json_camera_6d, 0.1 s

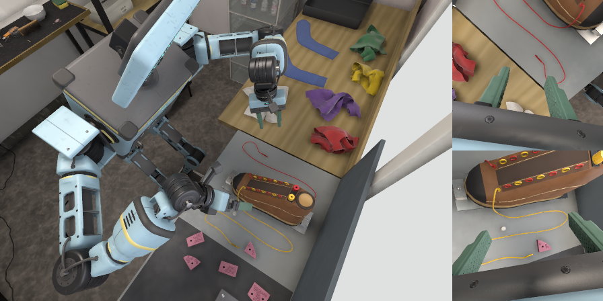R 21 155 714, 62 26 74, 74 14 -66, 110. L 153 -93 809, 23 66 72, -97 8 24, 50. Base. Camera 876, -4 -49 -87
{"right": {"position": [0.021, 0.155, 0.714], "rotation": [0.277, -0.955, 0.111, 0.736, 0.137, -0.663], "gripper": 0.110}, "left": {"position": [0.153, -0.093, 0.809], "rotation": [-0.100, 0.750, -0.654, -0.967, 0.082, 0.241], "gripper": 0.050}, "base": [0.000, 0.000, 0.000]}

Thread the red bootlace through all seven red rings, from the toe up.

{"right": {"position": [0.028, 0.155, 0.731], "rotation": [0.201, -0.978, 0.052, 0.709, 0.109, -0.697], "gripper": 0.110}, "left": {"position": [0.152, -0.087, 0.825], "rotation": [0.060, 0.760, -0.647, -0.973, 0.189, 0.132], "gripper": 0.050}, "base": [0.000, 0.000, 0.000]}
